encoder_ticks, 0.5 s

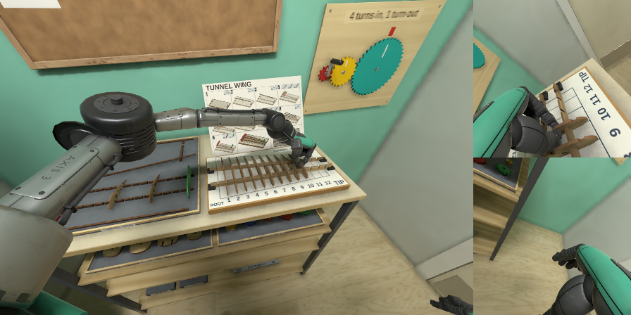R joints 84 111 -125 123 -163 17 -118, 301 -432 711, 0 0 -100, 100 0 0, 96, tips 15 -12 123, 21 106 124, 4 106 125, -13 107 122, -28 104 102. L joints 105 18 -108 72 110 -34 -13, 613 -69 905, 5 -10 -99, -51 85 -12, 0, tips 15 -39 124, 16 -53 126, 6 -44 64, -10 -41 58, -21 -41 52. Torso joints 218. Base. Head 15 30. Camera 155 24 1279, 74 23 -63, 26 -96 -4
3008,3314,624,3443,193,2240,700,96,15,-12,123,21,106,124,4,106,125,-13,107,122,-28,104,102,3241,2248,824,2862,3299,1663,1903,0,15,-39,124,16,-53,126,6,-44,64,-10,-41,58,-21,-41,52,218,0,0,2048,2224,2394

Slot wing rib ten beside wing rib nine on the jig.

3008,3313,624,3443,194,2240,700,96,15,-12,123,21,106,124,4,106,125,-13,107,122,-28,104,102,3236,2247,825,2859,3298,1665,1901,0,15,-41,123,17,-51,125,6,-44,65,-10,-42,58,-21,-41,53,218,0,0,2048,2224,2394
